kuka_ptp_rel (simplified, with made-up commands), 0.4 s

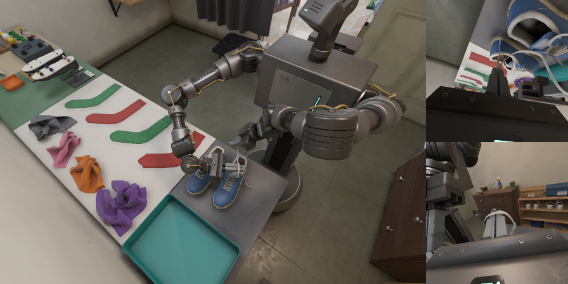R joints 72 33 -97 90 -16 64 -126, 434 -30 183, -56 83 0, 83 56 0, 1. L joints 116 -11 -114 129 -39 -33 -22, 347 -126 173, 27 -55 -79, 90 44 0, 1. Torso joints 720. Base. Camera 767 147 920, -41 -39 -83, -65 76 -4

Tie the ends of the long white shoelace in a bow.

R: GRIP(0.4)
L: PTP_REL {A1 0.37, A2 -0.10, A3 0.18, A4 -0.18, A5 -0.24, A6 0.85, A7 0.25}
L: GRIP(14.3)
